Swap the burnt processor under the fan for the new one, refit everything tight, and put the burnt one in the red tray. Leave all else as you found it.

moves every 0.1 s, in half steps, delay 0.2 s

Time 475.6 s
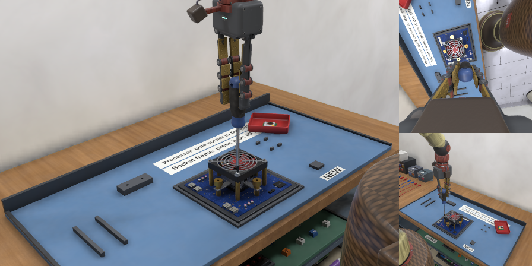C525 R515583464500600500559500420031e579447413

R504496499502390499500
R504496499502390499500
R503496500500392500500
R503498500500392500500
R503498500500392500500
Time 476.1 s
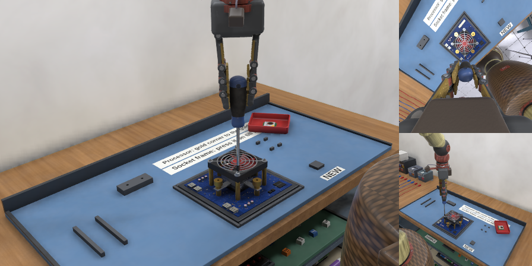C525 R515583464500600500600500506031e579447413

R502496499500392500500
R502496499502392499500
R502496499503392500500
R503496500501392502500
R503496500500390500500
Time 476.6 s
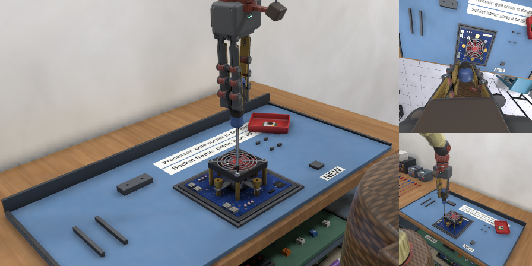C525 R515583464500600500550500587031e579447413

R502496499500390500500
R502496499502392499500
R502496499502392499500
R502496499500392500500
R502498499500398500500
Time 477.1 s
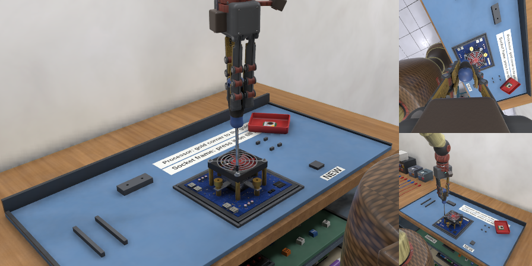C525 R515583465500600500454500589031e579447413

R504504499501436502500
R503510498501484502500
R504506499500542500500
R503500500500588500500
R503500500498610501500
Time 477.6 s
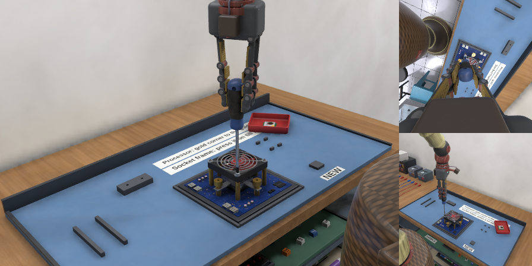C525 R515585464500600500409500542031e578448414

R503500500498614501500
R504500499498616501500
R504500499500608500500
R504500499500570500500
R504500499500528500500
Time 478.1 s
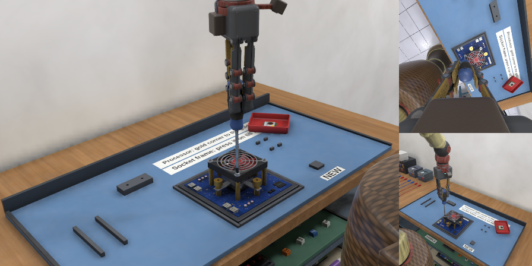C525 R515585465500600500478500597031e578448414

hold
hold
R504500499500544500500
R504500499500578500500
R504500499500562500500
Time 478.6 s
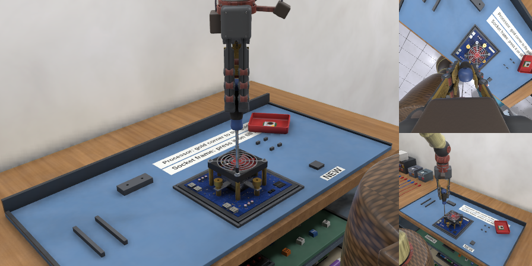C525 R515585465500600500508500600031e578448414

hold
hold
hold
R503500498500544500500
R503500498500580500500
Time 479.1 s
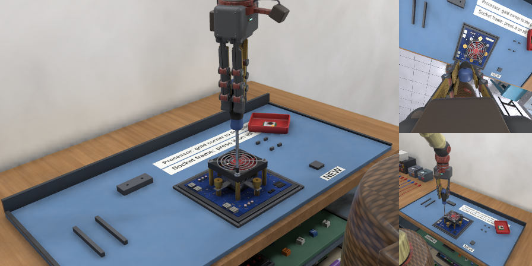C525 R515585465500600500544500590031e578448414

R504500499500562500500
R504500499501526502500
hold
hold
R504500499500544500500
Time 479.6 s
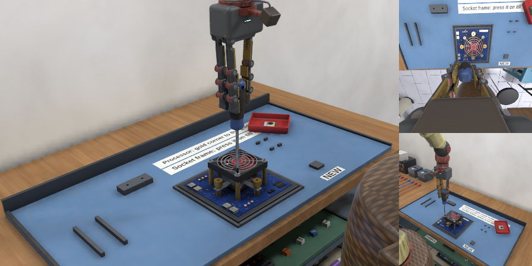C525 R515585465500600500574500567031e578448414

R504500499500580500500
R503500498500564500500
hold
hold
R504500499
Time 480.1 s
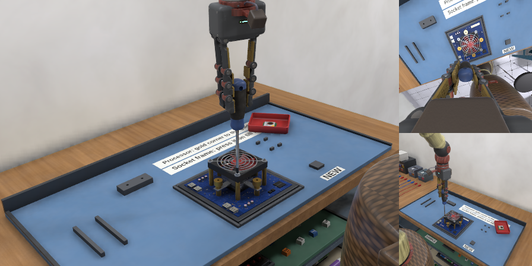C525 R515585465500600500593500537031e578448414

R504500499500512500500
R504500499500546500500
R504500499500576500500
R504500499500562500500
hold
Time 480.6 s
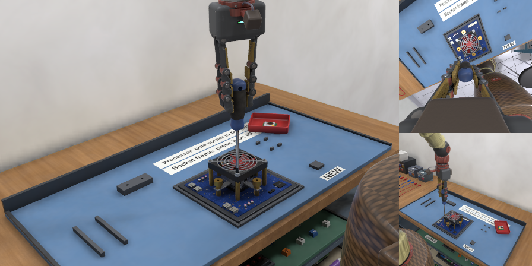C525 R515585464500600500597500524031e578448414

R504500499500510500500
hold
R503500498500504500500
R503500498500496500500
R504500499500486500500
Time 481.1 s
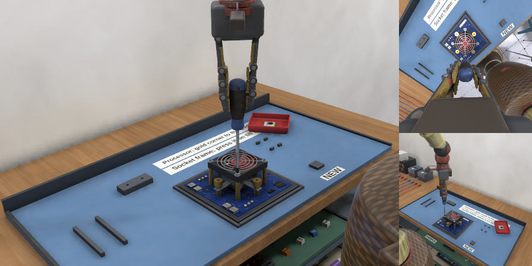C525 R515585464500600500600500499031e578448414

R504490499500488500500
R504482499
R503482498
R503490498
hold
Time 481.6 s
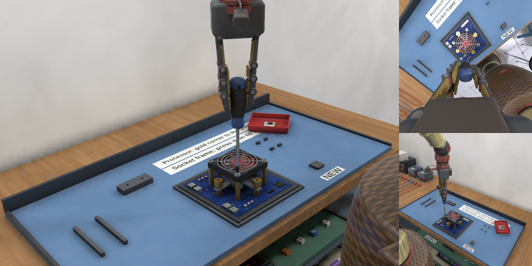C525 R515583465500600500600500506031e579447413

hold
R503488500
R503480500500492500500
R502476506500454500500
R504478512500416500500
